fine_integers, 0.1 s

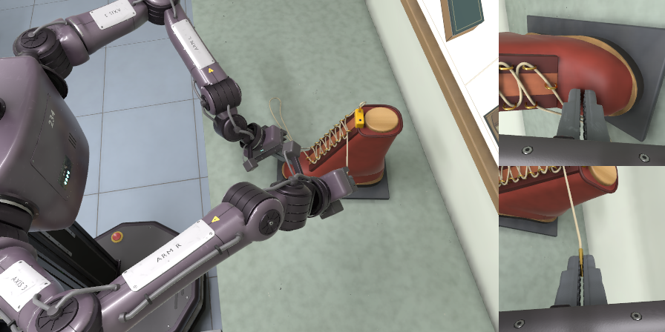R 703 -85 319, 58 50 -65, 74 2 67, 3. L 614 119 88, 71 -7 -70, -70 6 -71, 3. Base. Camera 565 -500 1103, -5 51 -86, 100 -3 -8
70281,-8504,31918,16988,21251,12411,306,61384,11944,8767,-16871,18470,-7749,327,0,0,0

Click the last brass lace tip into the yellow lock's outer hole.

70027,-9522,32425,16451,21339,12319,27,61404,11921,8680,-16876,18483,-7738,672,8,0,-1
